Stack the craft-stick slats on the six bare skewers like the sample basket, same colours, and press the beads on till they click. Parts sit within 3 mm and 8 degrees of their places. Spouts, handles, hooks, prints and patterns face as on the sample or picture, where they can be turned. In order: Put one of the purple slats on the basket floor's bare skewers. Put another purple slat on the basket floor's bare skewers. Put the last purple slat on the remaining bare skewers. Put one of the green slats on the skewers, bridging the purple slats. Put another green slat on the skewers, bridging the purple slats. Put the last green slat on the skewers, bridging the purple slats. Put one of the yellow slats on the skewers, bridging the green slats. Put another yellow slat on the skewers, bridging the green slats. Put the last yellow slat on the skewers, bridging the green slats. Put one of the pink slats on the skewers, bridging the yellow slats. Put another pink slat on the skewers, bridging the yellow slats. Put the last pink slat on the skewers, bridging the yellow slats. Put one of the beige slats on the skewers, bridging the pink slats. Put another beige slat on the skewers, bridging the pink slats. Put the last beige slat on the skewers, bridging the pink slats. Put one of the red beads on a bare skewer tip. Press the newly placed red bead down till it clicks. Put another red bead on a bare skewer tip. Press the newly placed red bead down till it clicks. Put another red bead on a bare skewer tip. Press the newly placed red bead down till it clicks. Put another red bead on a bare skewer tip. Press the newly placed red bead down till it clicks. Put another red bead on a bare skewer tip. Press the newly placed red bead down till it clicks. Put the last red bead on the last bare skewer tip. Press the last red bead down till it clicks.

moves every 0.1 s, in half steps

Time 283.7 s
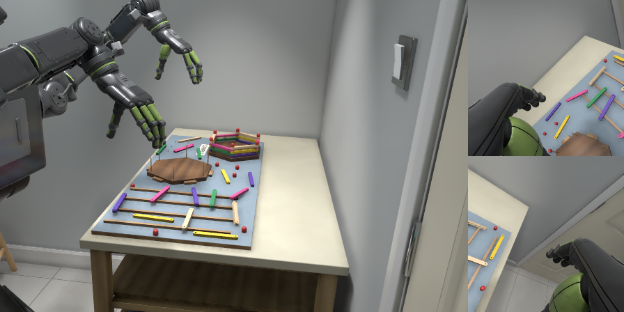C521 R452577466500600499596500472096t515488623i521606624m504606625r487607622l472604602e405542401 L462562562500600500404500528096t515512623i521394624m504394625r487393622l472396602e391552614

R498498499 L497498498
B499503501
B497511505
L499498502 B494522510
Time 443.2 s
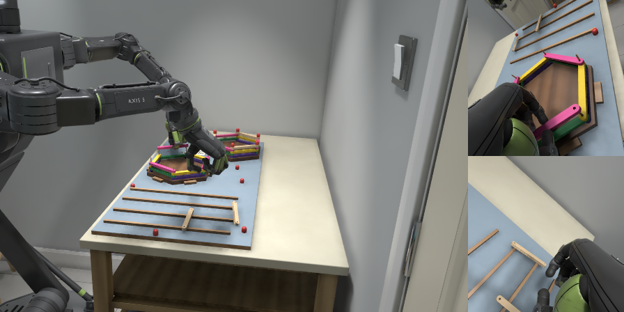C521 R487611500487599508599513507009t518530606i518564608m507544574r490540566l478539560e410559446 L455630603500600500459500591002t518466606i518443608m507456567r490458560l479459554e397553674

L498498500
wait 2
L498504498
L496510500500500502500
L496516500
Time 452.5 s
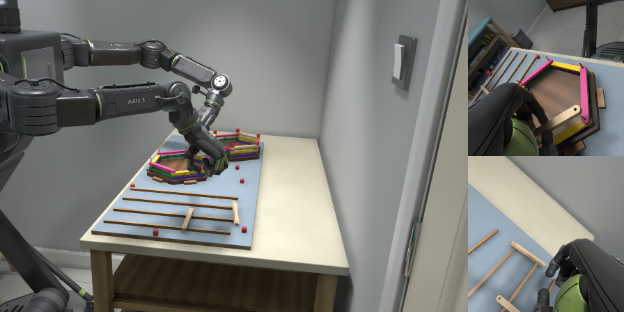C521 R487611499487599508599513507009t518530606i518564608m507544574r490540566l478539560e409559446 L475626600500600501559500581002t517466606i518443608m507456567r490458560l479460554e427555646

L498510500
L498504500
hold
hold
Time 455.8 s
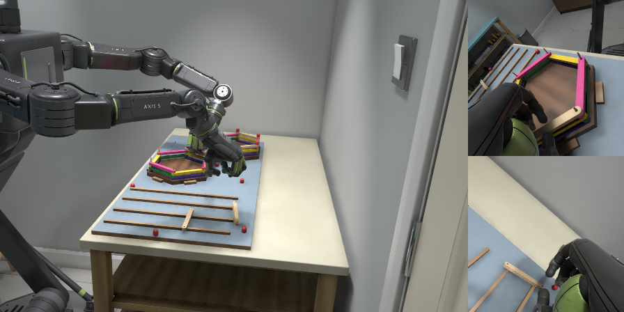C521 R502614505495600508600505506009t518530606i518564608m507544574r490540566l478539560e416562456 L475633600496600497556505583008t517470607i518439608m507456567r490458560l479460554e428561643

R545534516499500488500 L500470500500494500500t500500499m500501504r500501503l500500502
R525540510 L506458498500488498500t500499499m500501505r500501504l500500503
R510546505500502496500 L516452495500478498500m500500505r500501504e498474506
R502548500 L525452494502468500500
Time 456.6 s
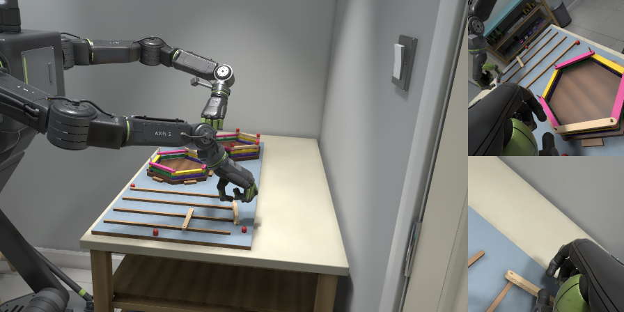C521 R509633507500600508600499506009t518530606i518564608m507544574r490540566l478539560e418572465 L484617599498600498525503597008t517470606i518437608m506456573r490460565l479460558e426552648

R496522500 L531468494502460500500m500500501
R498512500 L531472494502462500500l500500501e498478498
R498504498 L531478494502462498500
L531482492500462498500
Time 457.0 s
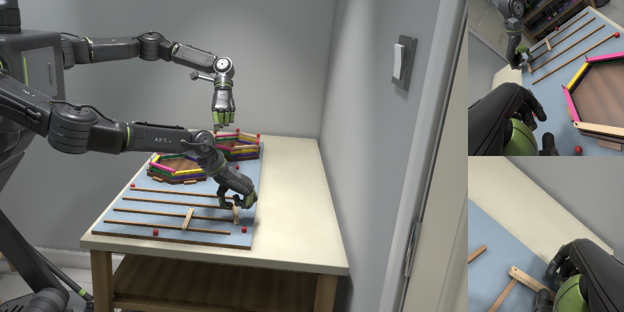C521 R509638507500600508600499506009t518530606i518564608m507544574r490540566l478539560e418574466 L491611598498600498496502600008t517470606i518436608m506456574r490460566l478461559e425548649

L531486494500460500500
L531492494502460500500
L531496494502462498500
L533500493502462498500
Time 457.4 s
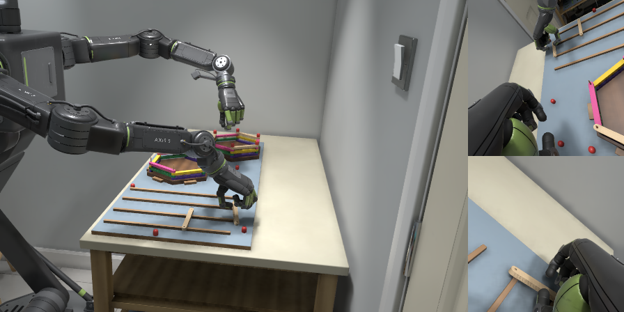C521 R509638507500600508600499506009t518530606i518564608m507544574r490540566l478539560e418574466 L499609597499600499464501593008t517470606i518436608m506456574r490460566l478461559e425546648

L533504493502460500500e507484483
L531506492502462500500
L527506494502466500500
L522506496500470500500
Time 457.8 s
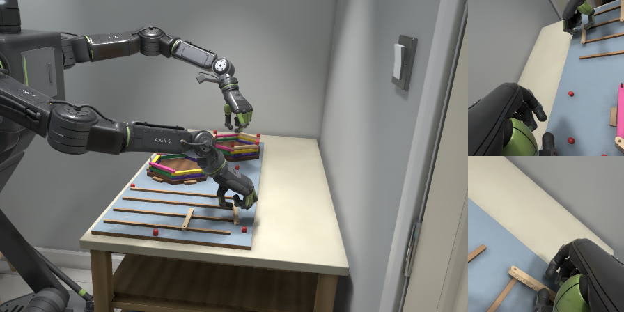C521 R509638507500600508600499506009t518530606i518564608m507544574r490540566l478539560e418574466 L506611596499600499442500582008t517470606i518436608m506456574r490460566l478461559e427543645

L516504497500478498500
L508502497500486498500
L502500498
hold
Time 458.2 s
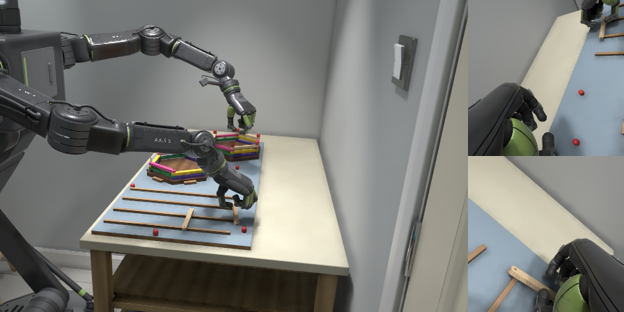C521 R509638507500600508600499506009t518530606i518564608m507544574r490540566l478539560e418574466 L509612596500600499431500572008t517470606i518436608m506456574r490460566l478461559e428543644

hold
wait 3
R496498498
R496498496
hold
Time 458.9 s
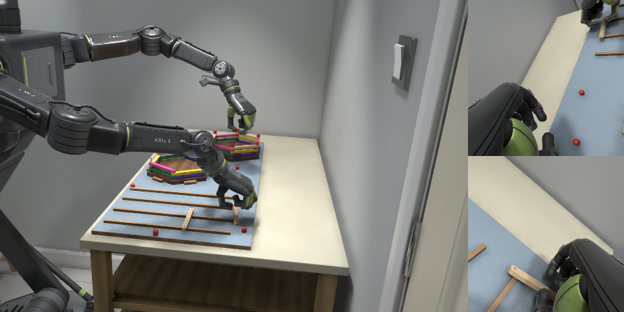C521 R509638507500600508600499506009t518530606i518564608m507544574r490540566l478539560e418574466 L509612596500600499431500572008t517470606i518436608m506456574r490460566l478461559e428543644

hold
hold
R496506500
R496514500500498500500
R496516500
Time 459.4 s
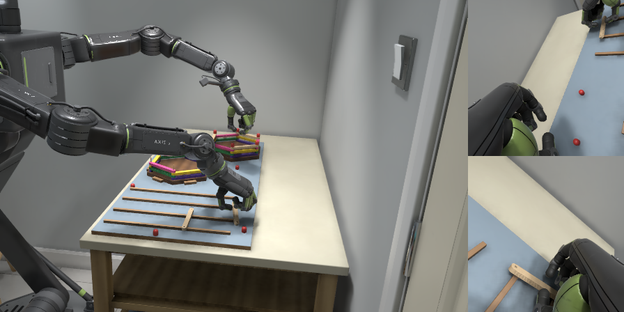C521 R509639507500600508600499506009t518530606i518564608m507544574r490540566l478539560e418575466 L509612596500600499431500572008t517470606i518436608m506456574r490460566l478461559e428543644

R498512500
R498510500
R498506500
R496502500
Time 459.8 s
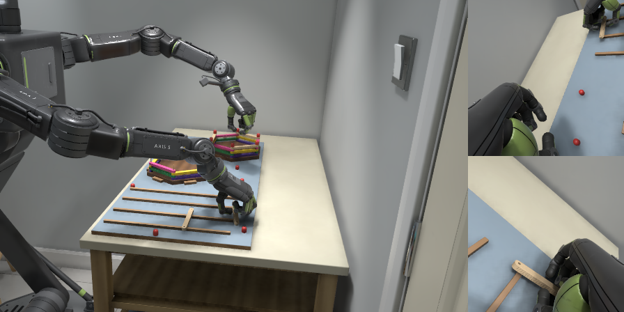C521 R509642507500600508600499507009t518530606i518564608m507544574r490540566l478539560e418576467 L509612596500600499431500572008t517470606i518436608m506456574r490460566l478461559e428543644

hold
R496498498
Rt500505500i501495500
hold
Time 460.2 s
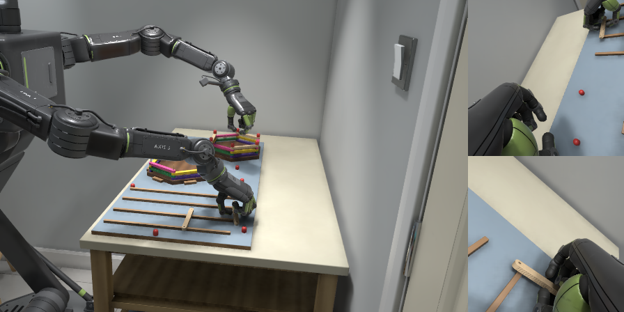C521 R509642507500600508600499507006t518532606i518562608m507544574r490540566l478539560e418577467 L509612596500600499431500572008t517470606i518436608m506456574r490460566l478461559e428543644

Ri501495500
Ri500495500
Rt500497500i500499500
Rt500500498i500498498m500500499r500500499l500500499
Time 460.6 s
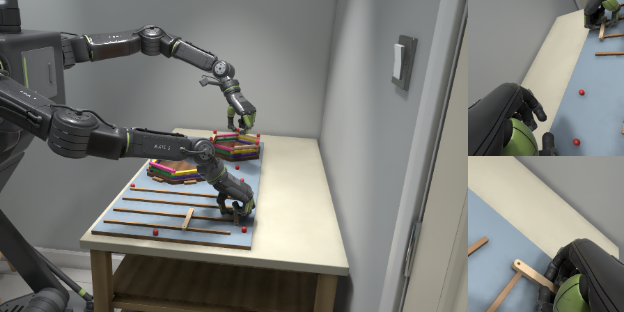C521 R509642507500600508600499507003t518533607i518558608m507544574r490540566l478539560e418577467 L509612596500600499431500572008t517470606i518436608m506456574r490460566l478461559e428543644

Rt501503497i501497497m500500497r500500497l501500497
Rt500503498
Rt500503499i500496499m500500497r500500497
Rm500500497r500500497l501500497
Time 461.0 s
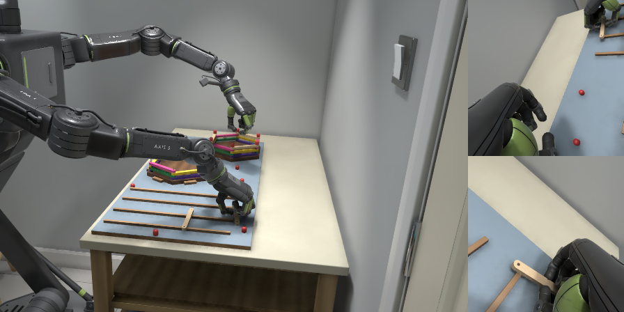C521 R509642507500600508600499507002t518534606i519557607m507544570r490540563l479539557e418577467 L509612596500600499431500572008t517470606i518436608m506456574r490460566l478461559e428543644

Rt500503499i501496499m500500497
Rm500500497r500500497
R498494500m500500497r500500497l500500498
R496488502t500502499i500497499m500500497r500501498
